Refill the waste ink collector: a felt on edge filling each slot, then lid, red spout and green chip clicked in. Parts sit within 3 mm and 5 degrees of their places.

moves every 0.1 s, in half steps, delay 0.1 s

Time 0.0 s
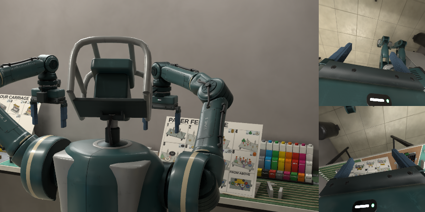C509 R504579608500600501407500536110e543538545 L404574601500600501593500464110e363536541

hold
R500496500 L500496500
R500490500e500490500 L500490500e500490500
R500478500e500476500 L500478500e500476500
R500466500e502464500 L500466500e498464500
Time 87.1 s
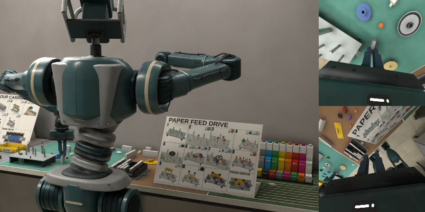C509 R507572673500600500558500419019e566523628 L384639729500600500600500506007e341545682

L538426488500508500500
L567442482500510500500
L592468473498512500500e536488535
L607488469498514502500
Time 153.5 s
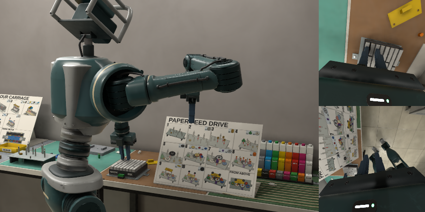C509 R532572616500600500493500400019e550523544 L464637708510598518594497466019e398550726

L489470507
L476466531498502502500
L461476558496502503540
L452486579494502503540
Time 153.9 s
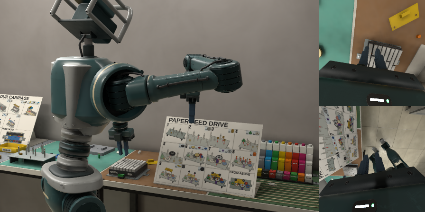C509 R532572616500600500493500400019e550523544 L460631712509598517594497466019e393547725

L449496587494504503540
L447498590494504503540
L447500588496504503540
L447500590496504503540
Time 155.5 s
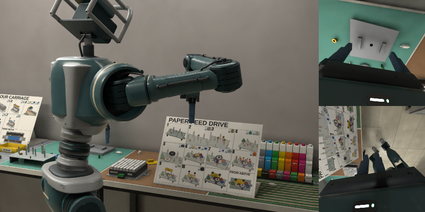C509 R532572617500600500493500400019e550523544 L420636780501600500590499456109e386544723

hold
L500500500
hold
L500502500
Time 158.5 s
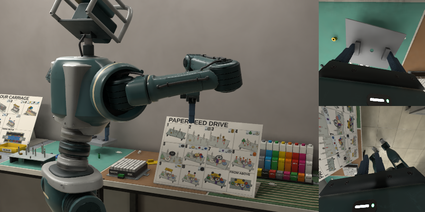C509 R532572616500600500493500400019e550523544 L424629773500600501583501444091e381541721

L556496400498546500500
L554500402500544500500
L556500402500546500500
L556500400498546500500
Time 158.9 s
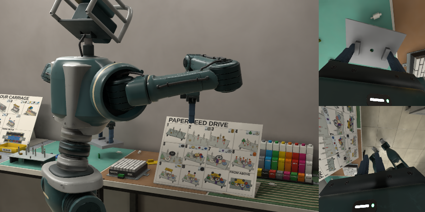C509 R532572616500600500493500400019e550523544 L435627753499600501560501420091e377539719

L554500402498546500500
L554500402498546500500
L554500404498546500500
L556500402500546500500
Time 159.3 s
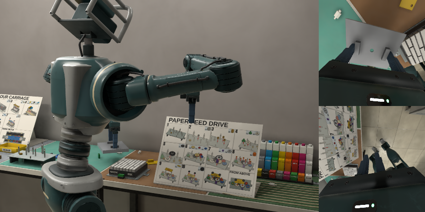C509 R532572616500600500493500400019e550523544 L447627732499600501529501404091e380541721

L556500402500546498500e552516522
L554498402498546500500
L556498404498544500500
L550506407498542500500
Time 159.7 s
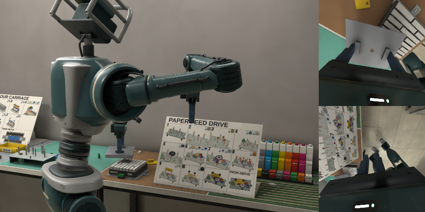C509 R532572616500600500493500400019e550523544 L459627711500600501495501400091e391544725

L544512421500538498500
L529520445500526500500
L516524472500514500500
L505518491498506500500
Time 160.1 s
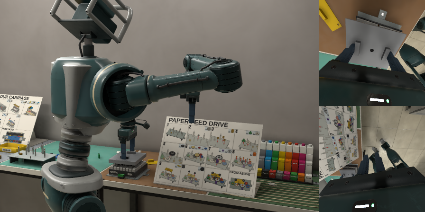C509 R532572616500600500493500400019e550523544 L468630695500600501469501405091e406550728

hold
hold
hold
hold
L502502498502500500500
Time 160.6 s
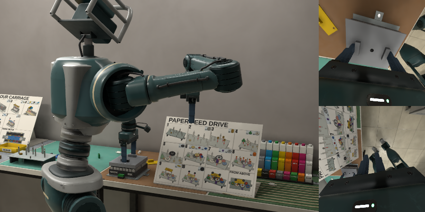C509 R532572616500600500493500400019e550523544 L468632694500600500467501406091e407551728

L502504496
L500506496
L500508498
L500510500
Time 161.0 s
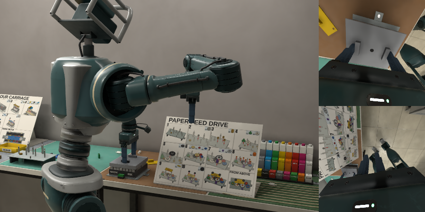C509 R532572616500600500493500400019e550523544 L469633693500600501467501406091e408552728

L500514500
L500516500
L500514500
L502512498
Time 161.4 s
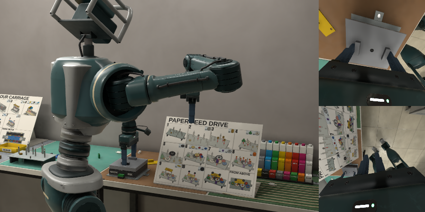C509 R532572616500600500493500400019e550523544 L468636693500600502467501406091e409553728

L502516498
L502520498
L502522498
hold
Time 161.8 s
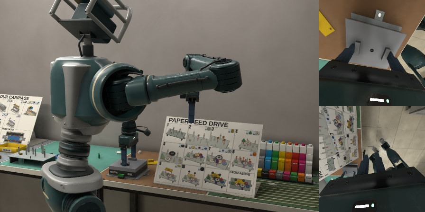C509 R532572616500600500493500400019e550523544 L468636694500600501467501406091e409553728

hold
hold
L502512498
L502504498
L502498498
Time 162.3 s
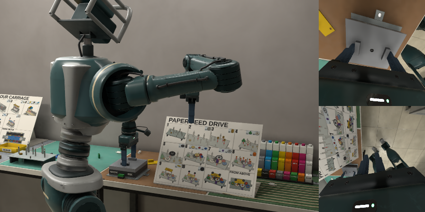C509 R532572616500600500493500400019e550523544 L468636694500600501467501406091e409553728

L502496498
hold
L504494498
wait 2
L502498498500502498519
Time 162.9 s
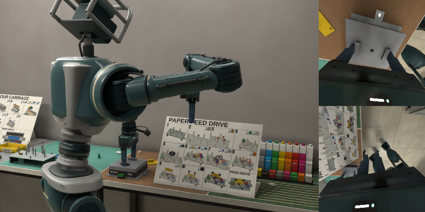C509 R532572617500600500493500400019e550523544 L468636694500600501467501406091e409553728

L502500498
hold
hold
hold
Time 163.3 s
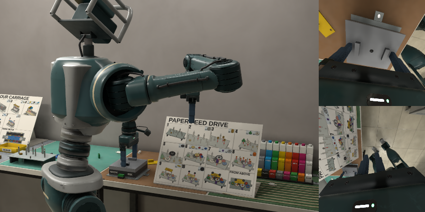C509 R532572616500600500493500400019e550523544 L469636693501600502466502406110e409553728

hold
hold
L506486503
L515470508500504500460
L543470523500516500460e528486503
